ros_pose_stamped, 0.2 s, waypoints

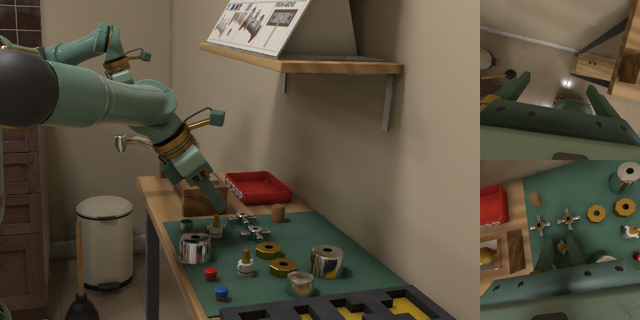R 545 -303 66, 58 1 -82, 1 -100 0, 26. L 473 308 120, 34 0 -94, 0 -100 0, 110. Base. Camera 298 -1183 385, 30 92 -25, 95 -30 4
right_pose: {position: {x: 0.5449, y: -0.3029, z: 0.0663}, orientation: {x: -0.953, y: -0.006, z: -0.303, w: 0.003}}
right_gripper: {position: 0.0262}
left_pose: {position: {x: 0.4732, y: 0.3084, z: 0.1197}, orientation: {x: 0.985, y: -0.002, z: 0.174, w: 0.002}}
left_gripper: {position: 0.1100}
base: {forward: 0.0000, left: 0.0000, turn_left: 0.000}

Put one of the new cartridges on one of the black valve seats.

right_pose: {position: {x: 0.5445, y: -0.3023, z: 0.0598}, orientation: {x: -0.953, y: -0.004, z: -0.303, w: 0.002}}
left_pose: {position: {x: 0.4733, y: 0.3084, z: 0.1197}, orientation: {x: 0.985, y: -0.002, z: 0.174, w: 0.001}}
base: {forward: 0.0000, left: 0.0002, turn_left: 0.000}
